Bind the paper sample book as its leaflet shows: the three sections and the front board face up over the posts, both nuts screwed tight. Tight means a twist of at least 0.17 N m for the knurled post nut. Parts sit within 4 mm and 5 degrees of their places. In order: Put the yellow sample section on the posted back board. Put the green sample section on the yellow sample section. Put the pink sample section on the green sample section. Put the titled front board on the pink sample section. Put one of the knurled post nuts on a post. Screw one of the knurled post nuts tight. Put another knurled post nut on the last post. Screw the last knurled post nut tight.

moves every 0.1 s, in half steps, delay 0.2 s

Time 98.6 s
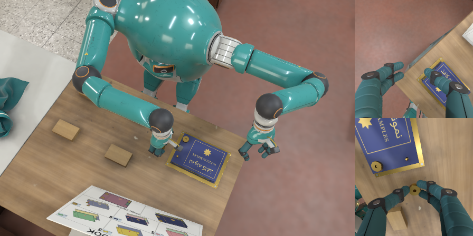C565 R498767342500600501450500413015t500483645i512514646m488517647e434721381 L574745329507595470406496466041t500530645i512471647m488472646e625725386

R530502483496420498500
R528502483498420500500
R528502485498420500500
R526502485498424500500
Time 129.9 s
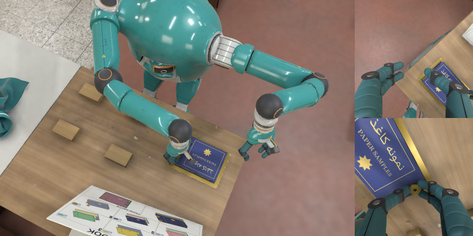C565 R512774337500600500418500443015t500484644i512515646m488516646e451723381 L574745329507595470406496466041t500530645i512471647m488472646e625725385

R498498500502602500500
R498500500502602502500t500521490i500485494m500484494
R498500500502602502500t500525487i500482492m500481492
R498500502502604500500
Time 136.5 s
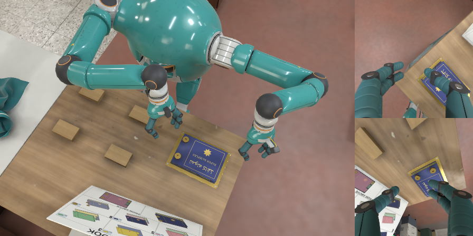C565 R500742349513595473579506561060t500461646i512538647m488538647e424712384 L574745329507595470406496466041t500530645i512471647m488472646e624725385

done
